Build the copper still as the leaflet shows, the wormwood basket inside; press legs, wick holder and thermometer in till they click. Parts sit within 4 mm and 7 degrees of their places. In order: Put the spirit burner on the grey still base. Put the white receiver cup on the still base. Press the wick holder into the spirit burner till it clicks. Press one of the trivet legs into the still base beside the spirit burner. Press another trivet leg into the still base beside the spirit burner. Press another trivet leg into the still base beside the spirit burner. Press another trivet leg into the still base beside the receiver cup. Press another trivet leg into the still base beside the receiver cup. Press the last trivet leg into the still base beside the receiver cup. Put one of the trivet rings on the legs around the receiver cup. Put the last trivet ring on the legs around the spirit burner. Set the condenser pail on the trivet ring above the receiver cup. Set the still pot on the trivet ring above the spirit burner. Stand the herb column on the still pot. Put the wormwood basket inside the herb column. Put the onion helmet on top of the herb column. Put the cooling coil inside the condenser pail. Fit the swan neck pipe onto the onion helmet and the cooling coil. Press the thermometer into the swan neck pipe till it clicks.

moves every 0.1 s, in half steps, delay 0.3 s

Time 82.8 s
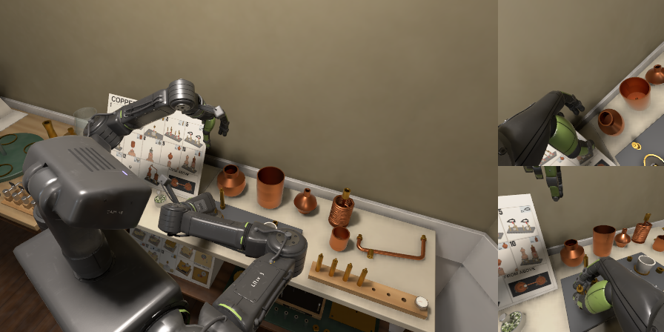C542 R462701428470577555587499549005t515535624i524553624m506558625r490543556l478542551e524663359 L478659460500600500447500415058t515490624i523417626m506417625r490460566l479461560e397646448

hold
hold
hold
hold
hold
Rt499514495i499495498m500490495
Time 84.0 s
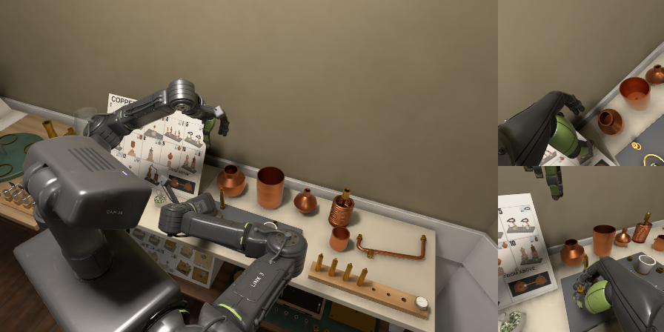C542 R462702428470577556587499549002t515536623i523551624m504557624r490543557l478542551e524663359 L478659460500600500447500415058t515490624i523417626m506417625r490460566l479461560e397646448

R497512497t496528487m495486493
R497500497e497514497
R499490496e500512497
R500492494m500484493
R500494494
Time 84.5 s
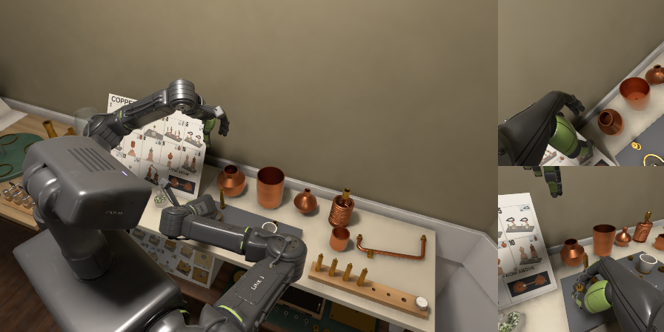C542 R462703428470576557587498549002t519537623i523551624m508557622r490543556l478542551e524666358 L478658460500600500447500415058t515490624i523417626m506417625r490460566l479461560e397646448

hold
hold
R500496494500500500500
hold
hold
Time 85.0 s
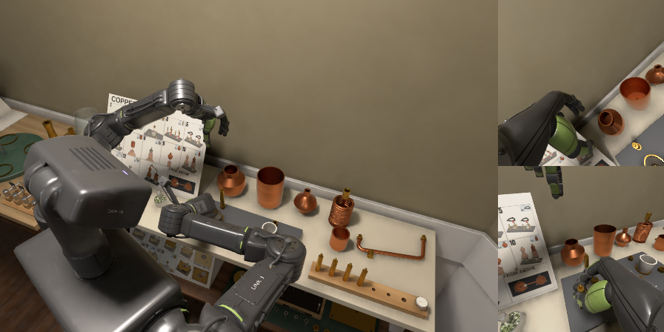C542 R462702428470577556587498550002t516537623i522550624m510558624r490543556l478542551e524668358 L478659460500600500447500415058t515490624i523417626m506417625r490460566l479461560e398646448

hold
R502498496t499522490i499493497
Rt499510497i500497499m498493498
Rt500499500i500501500m500501500
Rt500497500i500503500m501503500
Rt500496500i500505500m501504500
Rt499492500i500512500m499508500r500498503l500500502
Rt499493501i500513501m497506501r500499503l500499503
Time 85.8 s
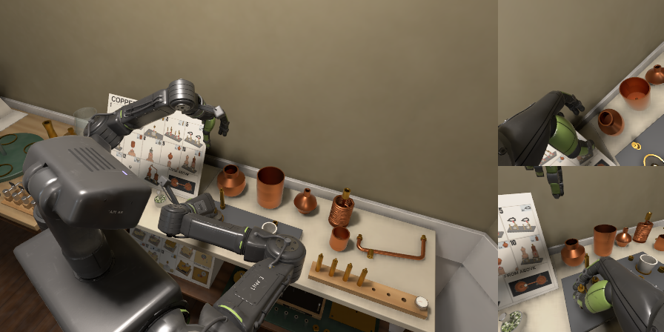C542 R462702428470577556587498550003t516537623i523551624m510559625r490543556l478542551e523668358 L478658460500600500447500415058t515490624i523417626m506417625r490460566l479461560e398646448

Ri500509501m497502500r500498506l501498506
R500496497t500499501m497499501r500499504
R502484496l500500503
R502468496i501500500m499500500r500500502l500500502
R512452489r500500502l500500502
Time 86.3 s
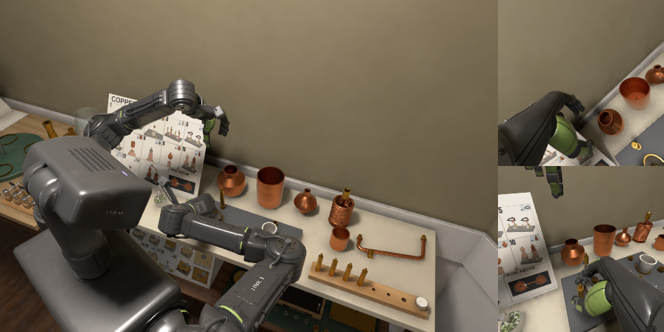C542 R462702428470577556587498550023t515528624i523566625m508566625r490541561l479540556e523668358 L478659460500600500447500415058t515490624i523417626m506417625r490460566l479461560e398646448

R528438483r500500502e530456491
R556448470501500501500r500500502
R581466458
R597482451501500501500r500499501
R601488450504500502500
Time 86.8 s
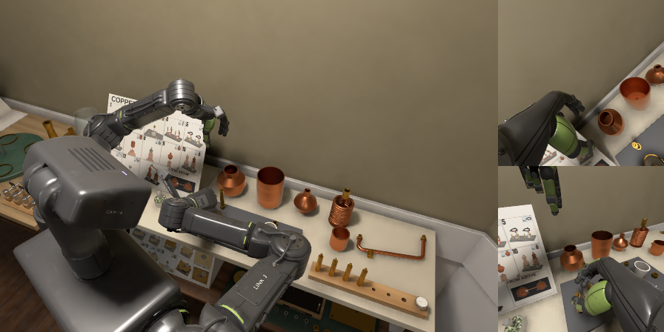C542 R465693427470577556587498549023t515528625i524566625m506566625r490541564l479540559e527662357 L478659460500600500447500415058t515490624i523417626m506417625r490460566l479461560e398646448

R598494450504500502500
R598496450503500503500
R598498450503500503500
R598500450504500502500
R598500450
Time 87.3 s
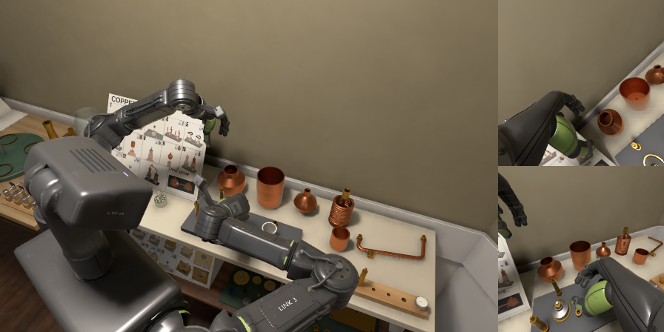C542 R490688415469575558587498549023t515528625i524566625m506566625r490540566l479540559e548658335 L478659460500600500447500415058t515490624i523417626m506417625r490460566l479461560e398646448

R598498450503500503500
R598498450503500503500
R598500450504500502500
R599500451504500502500
R599498451503500503500
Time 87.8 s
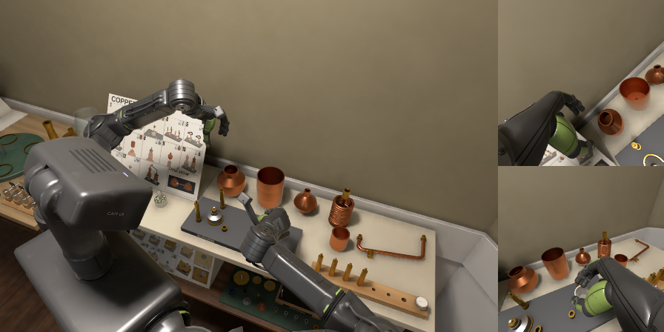C542 R517688402467573560587499549023t515528625i524566625m506566625r490540566l479540559e559657302 L478659460500600500447500415058t515490624i523417626m506417625r490460566l479461560e397646448

R597498451503500503500e482474410
R597498451504500502500
R597500451504500502500
R597504451503500503500
R598506453503500503500
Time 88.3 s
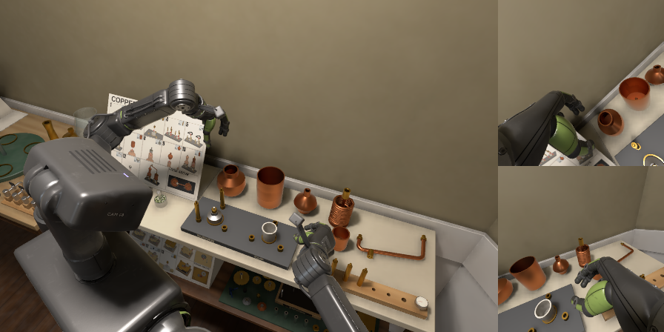C542 R546688387465570562587500549023t515528625i524566625m506566625r490540566l479540559e555651268 L478659460500600500447500415058t515490624i523417626m506417625r490460566l479461560e397647448

R597508454
R585516457
R574522462
R549524474500500500500
R523522487
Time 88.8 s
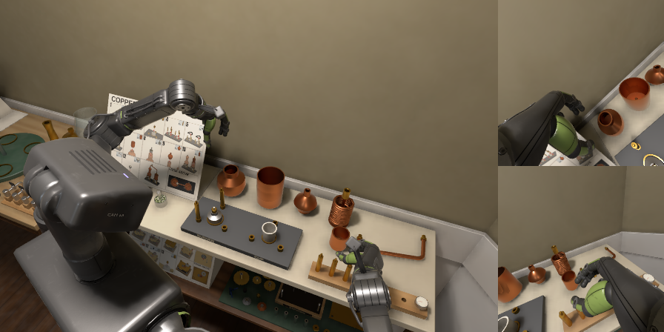C542 R573690375463567564587500549023t515528625i524566625m506566625r490540566l479540559e551650258 L478658459500600500447500415058t515490624i523417626m506417625r490460566l479461560e397647448

R504514496
hold
R497498500
hold
hold
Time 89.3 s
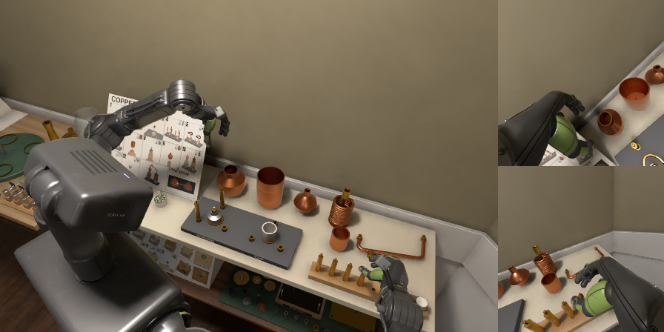C542 R582696370463567564587500549023t515528625i524566625m506566625r490540566l479540559e551650257 L478658459500600500447500415058t515490624i523417626m506417625r490460566l479461560e397647448

hold
hold
R496496501
R494496503
hold
R496498501
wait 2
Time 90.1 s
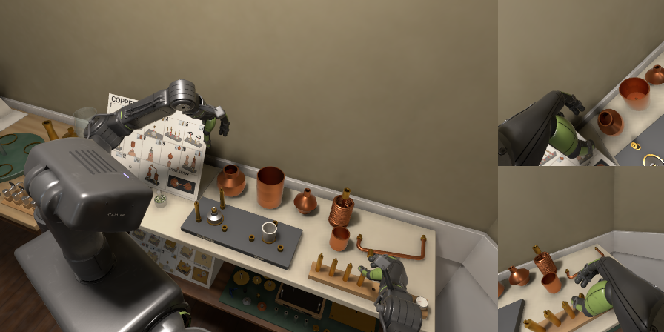C542 R582696370463567564587500549023t515528625i524566625m506566625r490540566l479540559e551650257 L478658459500600500447500415058t515490624i523417626m506417625r490460566l479461560e397647448

R499506499
R499516499500498500500
R500530500
R500538500
R499534499
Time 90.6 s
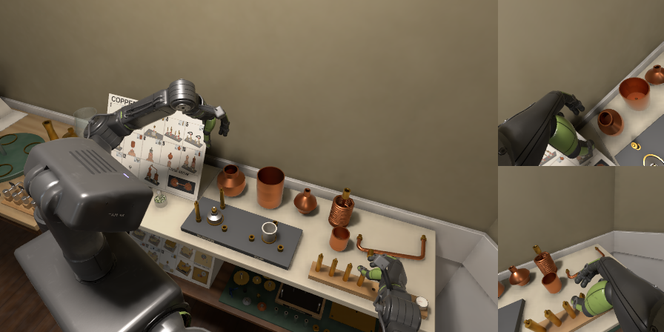C542 R582696370463567564587500549023t515528625i524566625m506566625r490540566l479540559e551651258 L478658459500600500447500415058t515490624i523417626m506417625r490460566l479461560e397647448

R497520500e503502506
R497508500e504494507
Re501494501
R499498499
Rt500506499i500496500m500495500
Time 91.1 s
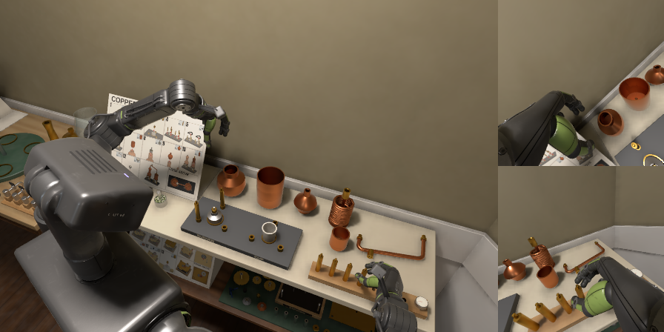C542 R582705370463567564586501550023t515528625i524566625m506566625r490540566l479540559e552653259 L478658459500600500447500415058t515490624i523417626m506417625r490460566l479461560e397646448

hold
Rt500505500i500496500m500495500
R497498500t500503500i500496500m500495500
Rt500503500i500496500m500495500
Rt500499500i500496500m499500500
